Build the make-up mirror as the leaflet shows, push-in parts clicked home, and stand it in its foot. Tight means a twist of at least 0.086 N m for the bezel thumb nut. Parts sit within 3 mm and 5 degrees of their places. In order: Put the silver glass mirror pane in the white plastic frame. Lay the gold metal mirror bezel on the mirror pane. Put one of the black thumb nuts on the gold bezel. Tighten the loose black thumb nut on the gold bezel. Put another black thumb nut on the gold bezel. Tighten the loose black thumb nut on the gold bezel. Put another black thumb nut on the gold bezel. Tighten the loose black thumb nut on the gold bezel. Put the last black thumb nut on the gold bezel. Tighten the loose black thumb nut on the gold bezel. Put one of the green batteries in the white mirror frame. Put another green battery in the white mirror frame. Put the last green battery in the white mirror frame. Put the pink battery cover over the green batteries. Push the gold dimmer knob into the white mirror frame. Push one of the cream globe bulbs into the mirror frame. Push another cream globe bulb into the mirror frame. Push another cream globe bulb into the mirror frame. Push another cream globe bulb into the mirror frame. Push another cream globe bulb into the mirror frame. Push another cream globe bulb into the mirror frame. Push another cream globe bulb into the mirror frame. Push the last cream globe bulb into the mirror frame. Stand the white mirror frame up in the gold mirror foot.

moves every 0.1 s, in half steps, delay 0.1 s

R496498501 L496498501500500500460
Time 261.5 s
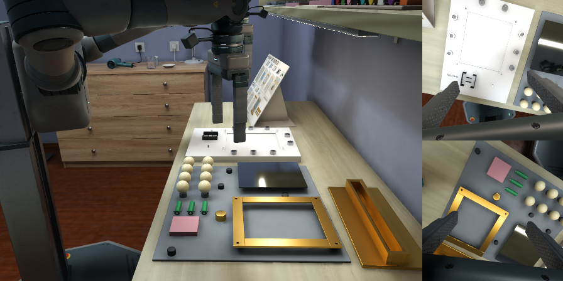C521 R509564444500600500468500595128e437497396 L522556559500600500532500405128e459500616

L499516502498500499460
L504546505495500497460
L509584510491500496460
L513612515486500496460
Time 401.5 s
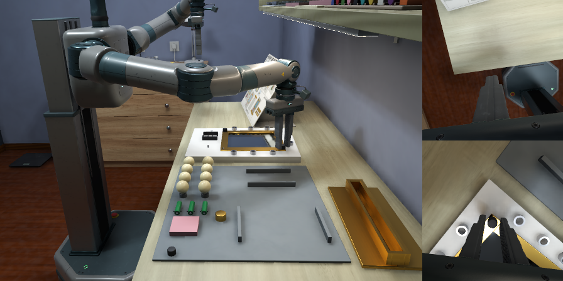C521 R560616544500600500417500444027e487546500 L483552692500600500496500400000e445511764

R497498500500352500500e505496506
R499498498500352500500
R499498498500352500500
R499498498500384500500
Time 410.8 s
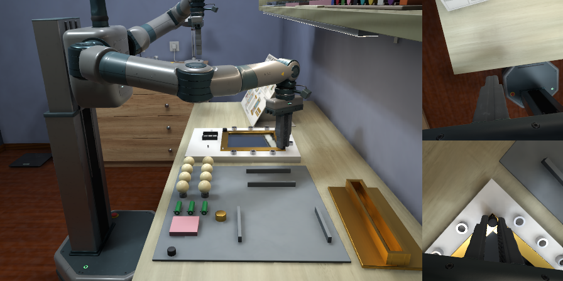C521 R560615545500600500412500452018e487546499 L483552692500600500496500400000e445511764

R496498498500550500500
R496498498500556500500
R496498498500584500500
R496498498500614500500
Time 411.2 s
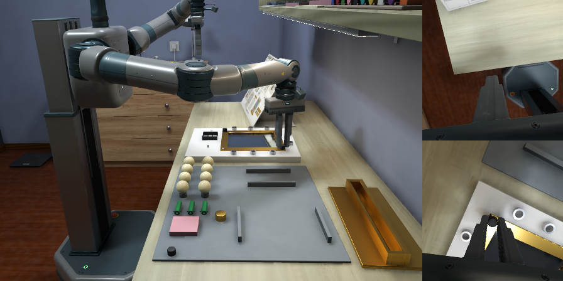C521 R560615545500600500402500480018e487546499 L483552692500600500496500400000e445511764

R496498498500636500500
R496498498500646500500e501506504
R496498498500648500500
R496498498500650500500
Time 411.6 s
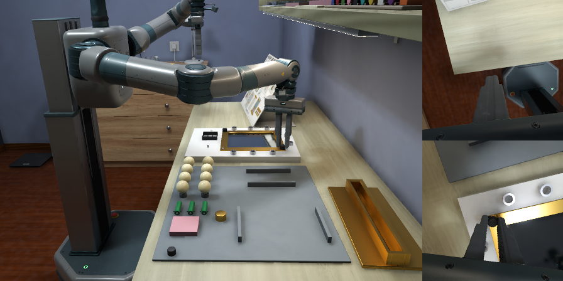C521 R560615544500600500415500552018e487547499 L483552692500600500496500400000e445511764

R496498498500650500500
R496498498500650500500e501506504
R496498498500650500500
R496498501500650500500
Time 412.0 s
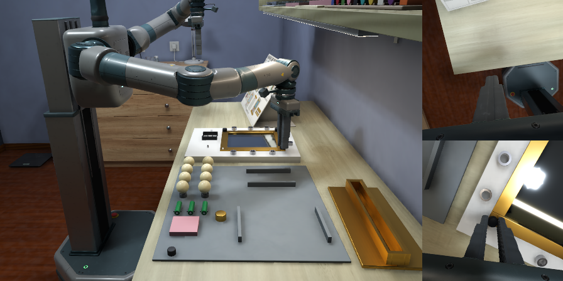C521 R560615544500600500483500599018e487548499 L483552692500600500496500400000e445511764

R496498501501650502500
R496498501501650502500e504508509
R496498501501650502500
R496498501500650500500
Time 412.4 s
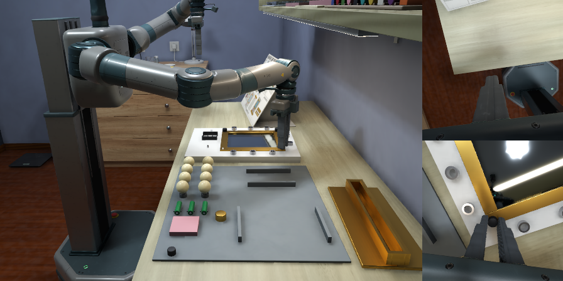C521 R560615544500600500563500578018e487550500 L483552692500600500496500400000e445511764

R496498501500636500500
R497498502500606500500e503506508
R497498502502578499500
R497498502502558499500
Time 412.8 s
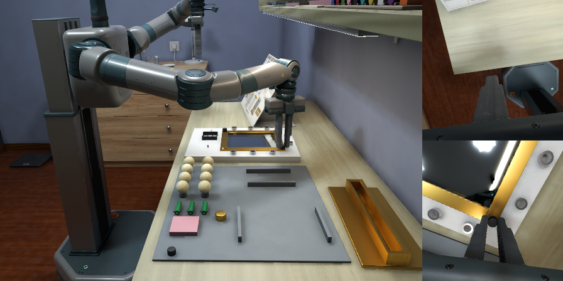C521 R560615544500600500599500517018e487551500 L483552692500600500496500400000e445511764

R497498502502552499500
R498498501500550500500
R498498501500556500500
R498498501500584500500e503502508
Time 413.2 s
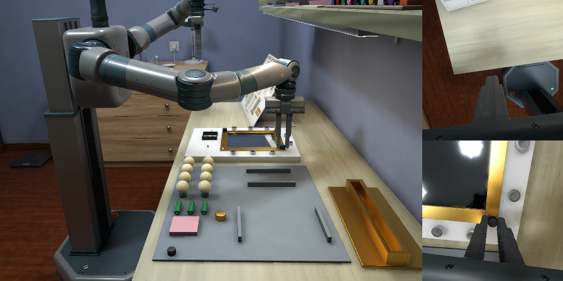C521 R560616544500600500599500486018e487552500 L483552692500600500496500400000e445511764

R498498501502606499500
R498498501502588499500
R498498501502552499500
hold
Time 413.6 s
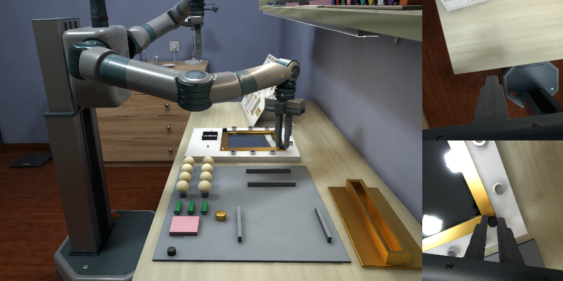C521 R560616544500600500580500440018e487552500 L483552692500600500496500400000e446511764

hold
hold
hold
R498498501500452500510
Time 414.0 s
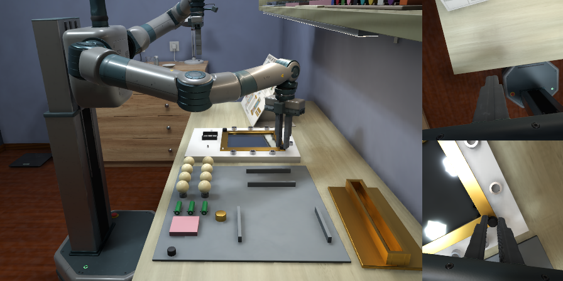C521 R560616544500600500577500436018e487552500 L483552692500600500496500400000e445511764

R498498501500406500509
R498498501500366500500e502490503
R499498498502354499500
R499496498502350499500
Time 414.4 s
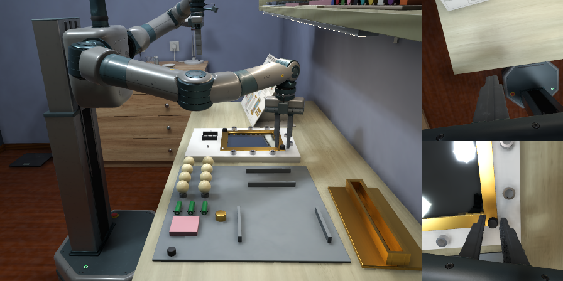C521 R560616545500600500598500481027e487552500 L483552692500600500496500400000e445511764

R499498498500350500500
R499498498500350500500e502488503
R497498500500350500500
R497496500500350500500
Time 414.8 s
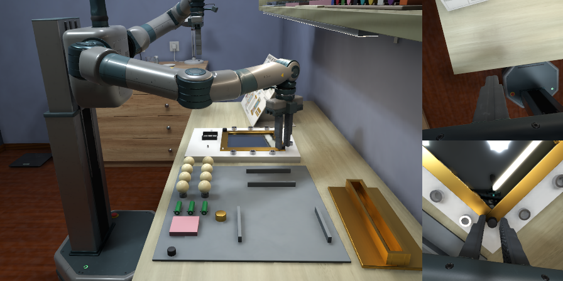C521 R560616544500600500579500561027e487551500 L483552692500600500496500400000e445511764

R497498500500350500500
R499498498500350500500e504492505
R499498498500350500500
R499498498500350500500
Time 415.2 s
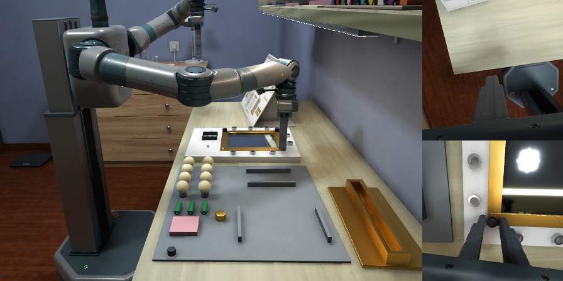C521 R560615544500600500506500600027e487549500 L483552692500600500496500400000e445511764

R497498500500350500500e504492505
R497498500500350500500
R497498500500350500500
R496498498500350500500
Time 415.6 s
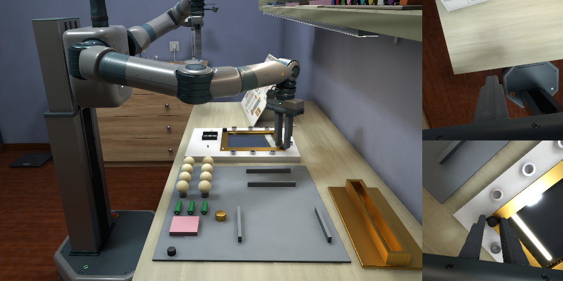C521 R560615544500600500429500570027e487547500 L483552692500600500496500400000e446511764

R499498498500350500500e504492505
R499498498500350500500
R499498498500350500500
R497498500500350500500
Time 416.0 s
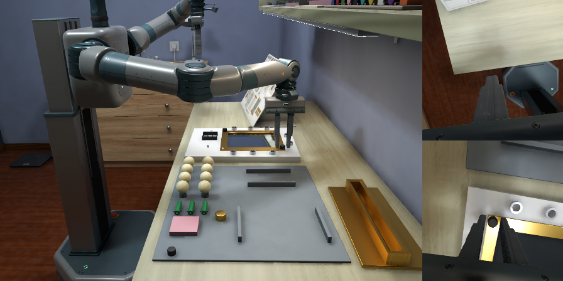C521 R560615544500600500400500493027e487546500 L483552692500600500496500400000e445511764

R497498500502350499500e501496502
R497498500502350499500
R499498498502350499500
R497498500500350500500e505492506
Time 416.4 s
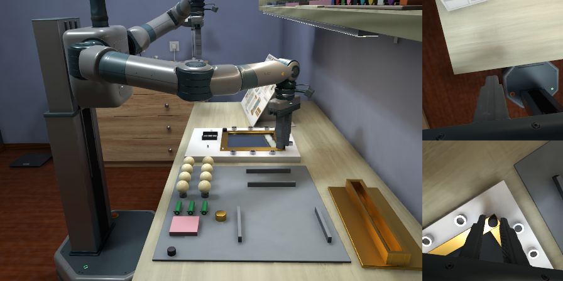C521 R560615544500600500439500421027e487546499 L483552692500600500496500400000e446511764

R499498498500350500500
R499498498500352500500
R497498500500384500500
R497498500500430500484
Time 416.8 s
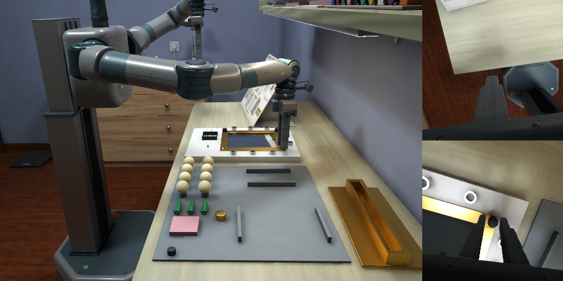C521 R560615544500600500519500402027e487545499 L483552692500600500496500400000e445511764

hold
hold
hold
hold
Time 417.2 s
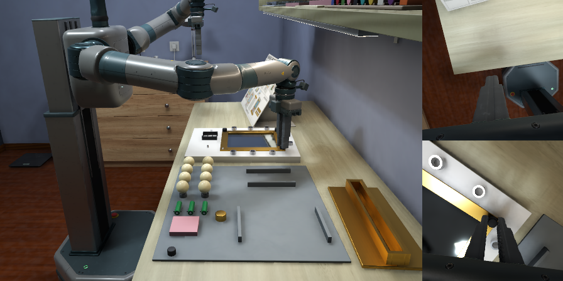C521 R560615544500600500539500408018e487545499 L483552692500600500496500400000e446511764

R497500500500534500500
R497500500500580500500e501504504
R497500500500620500500
R497500500500640500500
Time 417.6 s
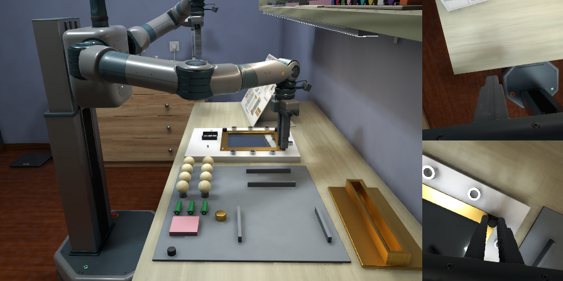C521 R560615544500600500515500401018e487545499 L483552692500600500496500400000e446511764

R497498500500648500500e500504503
R497498500500650500500
R497498500500650500500
R497498500500650500500e501506504
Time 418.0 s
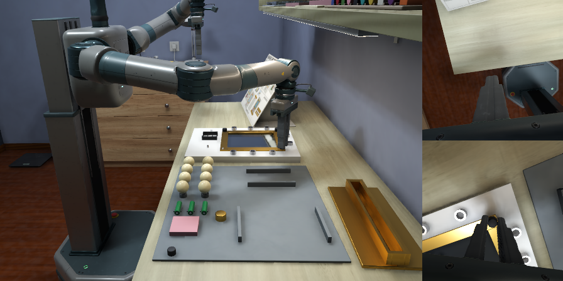C521 R560615544500600500437500422018e487545499 L483552692500600500496500400000e445511764

R497498500500650500500
R497498500500650500500
R497498500500650500500e506504508
R497498500500650500500
